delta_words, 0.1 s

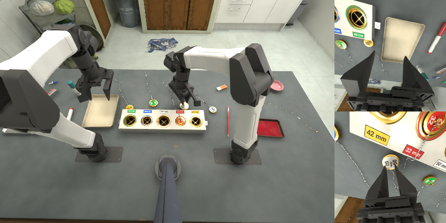R 89 587 403, 0 100 1, -83 1 -55, 22. L -289 486 356, 0 100 0, -100 0 1, 75. Camera 629, 0 86 51, 100 0 0

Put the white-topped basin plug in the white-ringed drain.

R down 11 tipaway 0 L right 0
